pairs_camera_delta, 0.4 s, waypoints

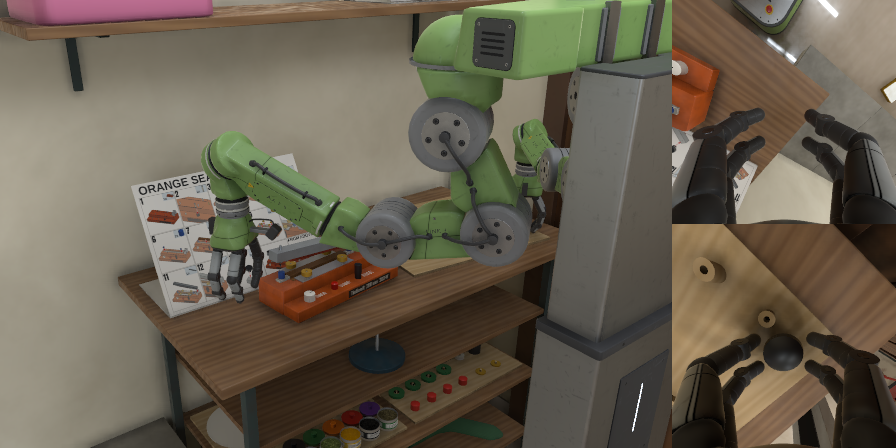R 516 2 1764, 1 92 38, 96 10 -28, 50, tips 18 -33 147, 18 33 147, -18 33 146, -18 -32 147. L -183 118 1189, 1 92 38, -33 36 -87, 43, tips 19 30 146, 18 -29 147, -18 -30 146, -18 30 147. Base. Camera 716, -1 -92 -38

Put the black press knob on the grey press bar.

R: position x=+0 y=+0 z=+0 rotation rx=+0.1 ry=+0.0 rz=+0.0 grip=-10 thumb thumb_x=+0 thumb_y=+5 thumb_z=+0 index index_x=+0 index_y=-5 index_z=+0 middle middle_x=+0 middle_y=-5 middle_z=+0 ring ring_x=+0 ring_y=+5 ring_z=+0 | L: position x=+0 y=+0 z=+0 rotation rx=+0.0 ry=-0.1 rz=+0.0 grip=+1 thumb thumb_x=+0 thumb_y=+0 thumb_z=+0 index index_x=+0 index_y=+0 index_z=+0 middle middle_x=+0 middle_y=+0 middle_z=+0 ring ring_x=+0 ring_y=+0 ring_z=+0 | base forward=+0 left=+0 turn_left=+0.0
